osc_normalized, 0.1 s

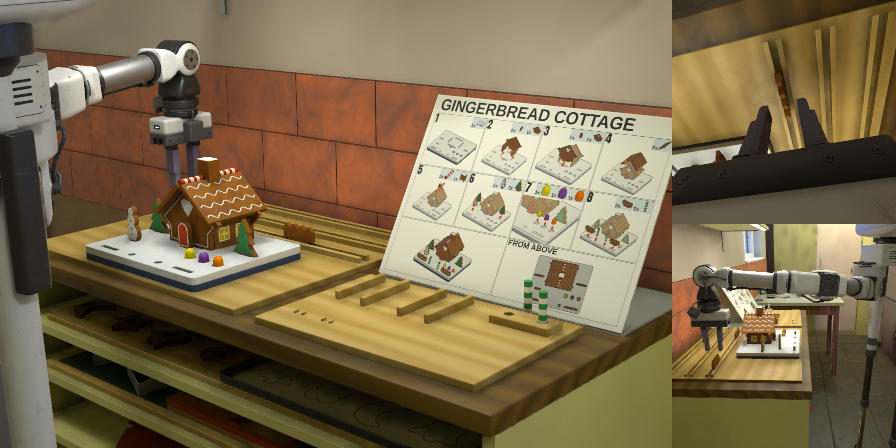R 857 263 934, 0 0 -100, 99 -16 0, 32. Base. Camera -602 -1051 1360, 80 54 -26, 55 -83 -2

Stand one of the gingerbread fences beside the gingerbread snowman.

[0.000, 0.000, -0.015, 0.000, 0.000, 0.000, 0.42, 0.000, 0.000, 0.000]
